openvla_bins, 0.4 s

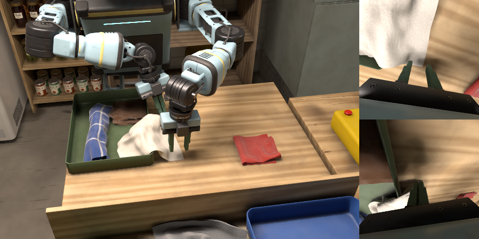R -60 -28 1302, 27 87 40, 90 -38 21, 2. L -2 83 1166, -4 78 62, 98 -9 18, 36. Base. Camera 832, -1 -78 -62

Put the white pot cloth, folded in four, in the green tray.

128 128 128 128 128 128 3 127 143 139 128 128 128 83 128 128 128
